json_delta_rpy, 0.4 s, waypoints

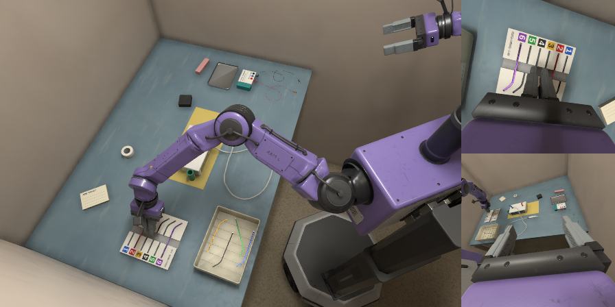R 418 -121 1236, 48 76 -44, 82 -57 -11, 94. L 246 750 883, -36 26 -90, 58 82 1, 9. Base. Camera -131 550 1894, 47 -13 -87, -35 -94 -5

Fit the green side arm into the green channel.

{"right": {"position": {"x": 0.1, "y": -0.7, "z": 0.0}}, "left": {"position": {"x": -58.2, "y": -154.4, "z": 4.1}, "rotation": {"roll": 0.1, "pitch": 1.1, "yaw": 15.9}}}
